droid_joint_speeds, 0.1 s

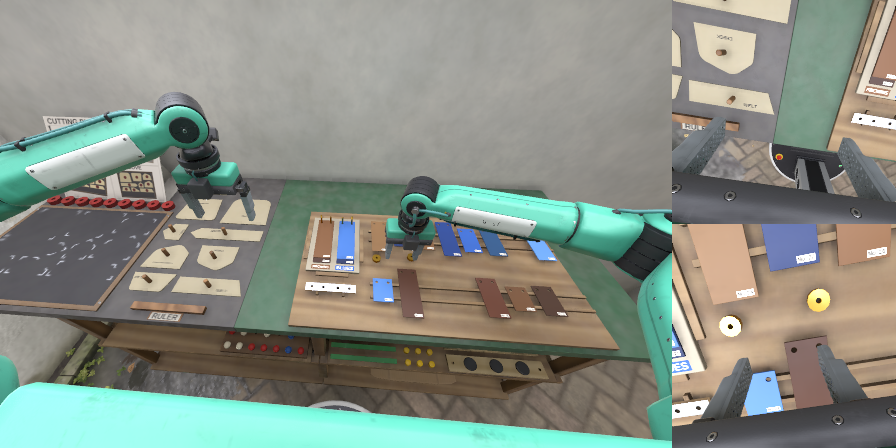R joints 80 38 -93 107 -101 84 69, 547 -146 907, 1 -1 -100, 1 -100 1, 64. L joints 91 59 -81 116 95 -99 58, 509 285 1073, 0 0 -100, 0 -100 0, 110. Torso joints 658. Base. Camera 136 6 1449, 69 5 -72, 7 -100 0

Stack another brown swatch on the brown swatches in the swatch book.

[-0.15, 0.23, -0.08, 0.21, -0.18, -0.13, 0.01, 0.42, 0.00, 0.00, 0.00, 0.00, 0.00, 0.00, 0.00, 0.00, 0.001, 0.000, 0.000, 0.00]
